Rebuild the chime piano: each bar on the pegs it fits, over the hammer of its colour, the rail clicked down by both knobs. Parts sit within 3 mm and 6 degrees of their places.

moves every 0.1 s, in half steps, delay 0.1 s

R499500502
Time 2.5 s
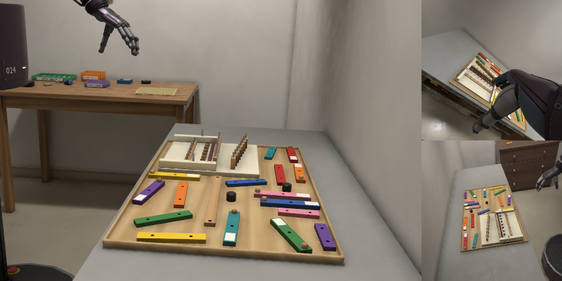C516 R438526563500600500599500484081t513490603i518589604m503590605r489590602l476588586e399457506

hold
Ri501500500r500491501l500498501
Rm501500500r500464495l502480506
Ri502500500m502500500r502446473l505455497
Rr502456456l506448473
Rl504466460
hold
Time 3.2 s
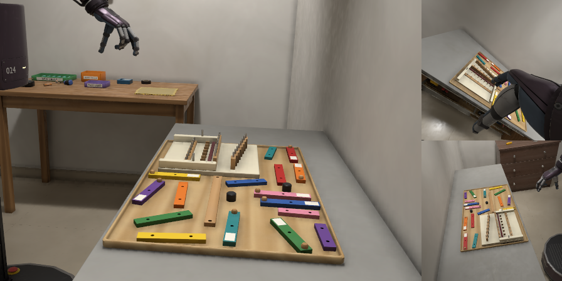C516 R438526563500600500599500484081t513490603i520589604m505590605r491537578l481543583e399457506

Rl500500488
Rr500500498l501500497
R499504502r500500498l501500498
R499518502e500518500
R500536503r500500498e500536500
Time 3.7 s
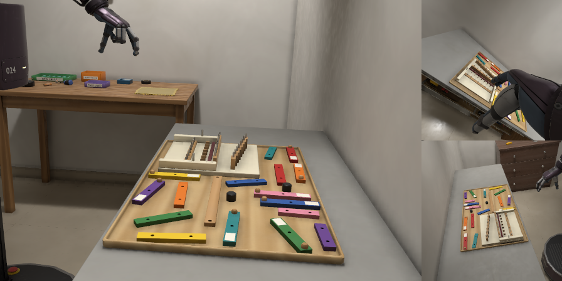C516 R438527563500600500599500484081t513489603i520589604m505590605r491533558l483532552e399457506

R500550503e502548501
R499556502l500501499e503550502
R499554502e504550501
R499546502r500501499e500546500
R499534502e496542499
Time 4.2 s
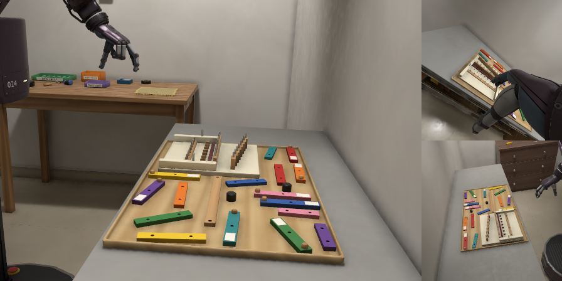C516 R438539563500600500599500484081t513489603i520589604m505590605r491533557l482533550e399468506

R499518502e494528498
hold
hold
hold
hold
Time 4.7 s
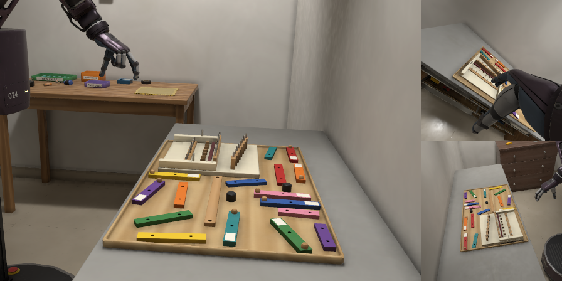C516 R438543563500600500599500484081t513489603i520589604m505590605r492534556l482533550e398473506

hold
B500500501
B500498506
B501496513
R500500500 B501493521
B501491528
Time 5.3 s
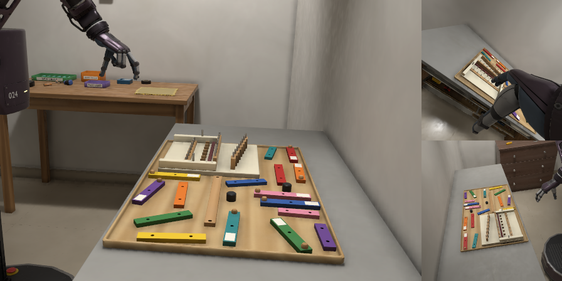C516 R438543565500600500599500487081t513489603i520589604m505590605r492534556l482533550e400473506

B502489536
B502487542
B502484548
B503483554
B504482559
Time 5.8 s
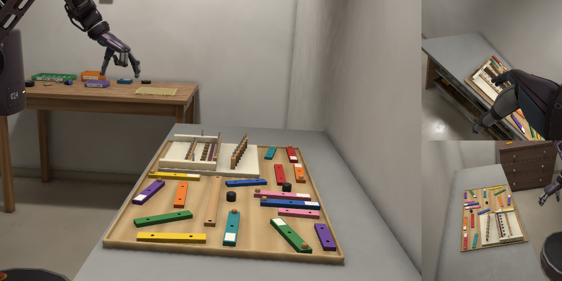C516 R437543572500600500600500500081t513489603i520589604m505590605r492534556l482533550e407474509

B504480566
B504478570
B504476574
B504476575
B505476578
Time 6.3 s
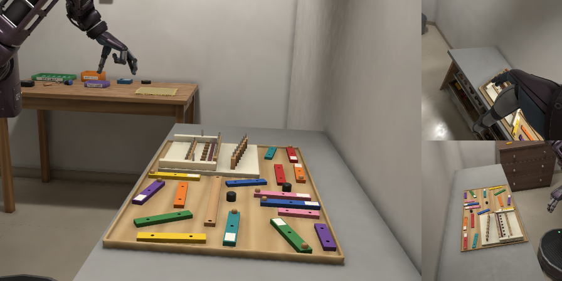C516 R432543584500600500597500525081t513489603i520589604m505590605r492534556l482533550e419473516

B506475581
B506474583
B505474584
B505474582
B505474582
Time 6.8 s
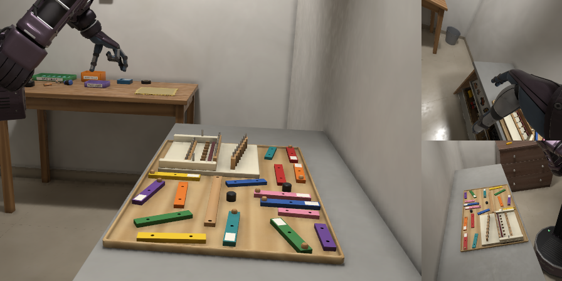C516 R421543599500600500583500556081t513489603i520589604m505590605r492534556l482533550e431473529

B505475582
B505476579
B505476576
B504477573
B504478569
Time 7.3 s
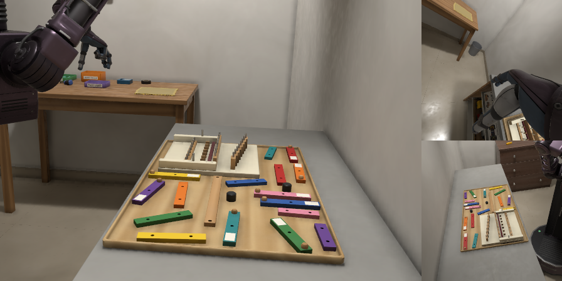C516 R408543608500600500562500579081t513489603i520589604m505590605r492534556l482533550e439473544

B504480565
B503481561
B503483555
B503485549
B502487542
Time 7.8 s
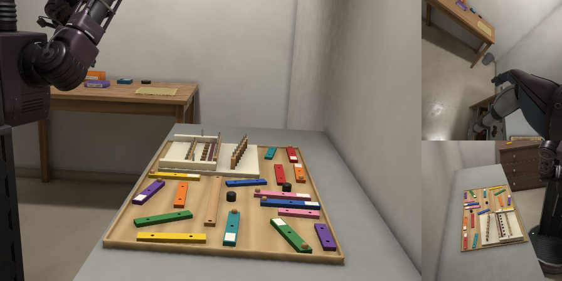C516 R397543612500600500544500590081t513489603i520589604m505590605r492534556l482533550e441474557

B501489536
B501491529
B501493522
B501495514
B501497507
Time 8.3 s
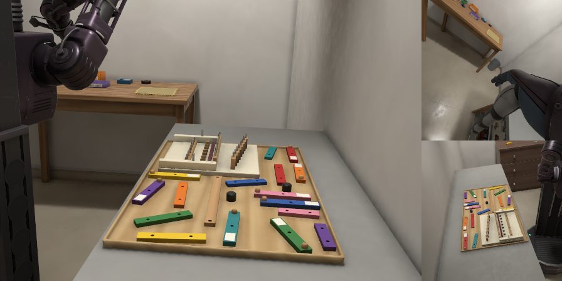C516 R390543613500600500531500595081t513489603i520589604m505590605r492534556l482533550e441473564

hold
hold
hold
hold
R500500500498502503500
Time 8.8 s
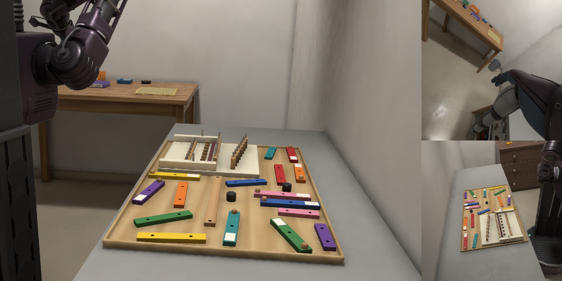C516 R390543613500600500531500595081t513489603i520589604m505590605r492534556l482533550e441474565

R502500501495504509500
R503500502493504515500e531520509
R505502504490506520500
R509504507486510525500e553540516
R515504510484514530500e563550517
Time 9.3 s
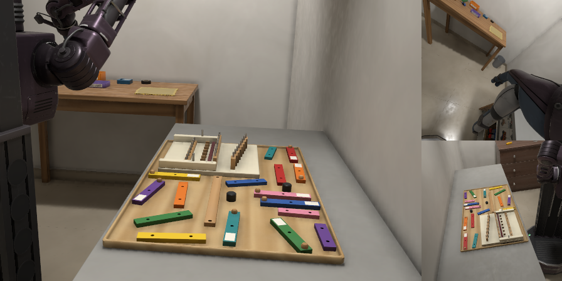C516 R391543613488599494534510594081t513489603i520589604m505590605r492534556l482533550e446477566

R523504510482516536500e574560512
R531506512478518541500e579568506
R542508515475522544500e584580500
R555514518473526547500e587592492
R570520517472532549500e590600479
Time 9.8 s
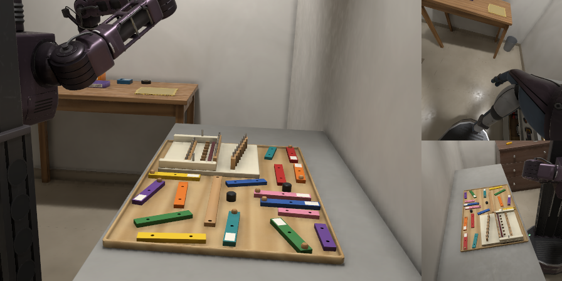C516 R397544616454587482540539583081t513489603i520589604m505590605r492534556l482533550e464492569

R587530515471536551500e590608464
R603538512469540552500e585610447
R619550504469544552500e579616432
R635560494469548549500e571610413
R650570478467552545500e561598393
